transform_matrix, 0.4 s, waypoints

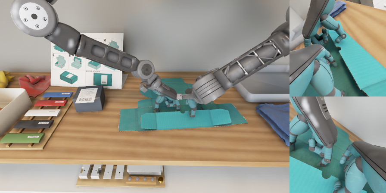R -32 -79 35, 12 -1 -99, 98 -14 12, 28, tips 11 18 106, 16 78 108, 6 44 74, -10 40 66. L -12 6 16, 0 0 -100, 6 100 0, 43, tips 12 -8 123, 14 -87 124, 6 -44 75, -10 -40 66. Base. Camera -566 145 471, 83 -6 -55, -8 -100 -1
right matrix: 0.138 0.983 0.124 -0.032 0.990 -0.138 -0.009 -0.079 0.008 0.124 -0.992 0.035; gripper: 0.028; thumb: 0.011 0.018 0.106; index: 0.016 0.078 0.108; middle: 0.006 0.044 0.074; ring: -0.010 0.040 0.066
left matrix: -0.998 0.061 -0.004 -0.012 0.061 0.998 0.000 0.006 0.004 -0.001 -1.000 0.016; gripper: 0.043; thumb: 0.012 -0.008 0.123; index: 0.014 -0.087 0.124; middle: 0.006 -0.044 0.075; ring: -0.010 -0.040 0.066
base: 0.000 0.000 0.000

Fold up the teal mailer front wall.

right matrix: 0.033 0.988 0.153 -0.043 0.999 -0.033 -0.004 -0.081 0.001 0.153 -0.988 0.042; gripper: 0.032; thumb: 0.019 0.013 0.107; middle: 0.006 0.044 0.075; ring: -0.010 0.040 0.065
left matrix: -0.997 0.071 -0.002 -0.012 0.071 0.997 0.033 0.014 0.004 0.033 -0.999 -0.004; gripper: 0.028; thumb: 0.013 -0.015 0.124; index: 0.017 -0.088 0.125
